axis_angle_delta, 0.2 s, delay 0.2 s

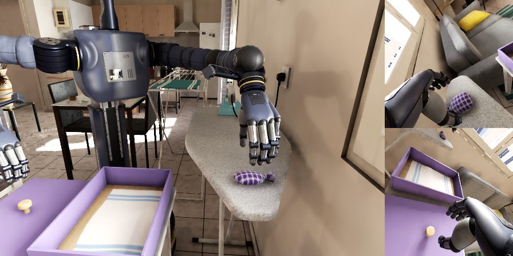R 330 -401 887, 1 -1 -100, 93 36 0, 50, tips 15 14 124, 21 79 125, 4 79 125, -12 80 122, -27 82 109. L 740 37 968, 0 0 -100, -82 57 1, 76, tips 15 -1 124, 21 -92 125, 4 -93 125, -12 -93 122, -27 -90 109. Base. Camera 1026 -368 1192, -73 60 -33, 63 77 0

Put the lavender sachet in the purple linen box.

right position: 0.0 0.0 0.0; gripper: 5.1; thumb: 0.0 0.0 0.0; index: 0.0 0.0 0.0; middle: 0.0 0.0 0.0; ring: 0.0 0.0 0.0; little: 0.0 0.0 0.0
left position: 0.1 0.0 -3.9; rotation: -0.57 -0.07 -0.82 1.2; thumb: 0.0 0.0 0.0; index: 0.0 0.1 0.0; middle: 0.0 0.0 0.0; ring: 0.0 0.0 0.0; little: -0.1 -0.4 -0.1
base: 0.0 0.0 0.0
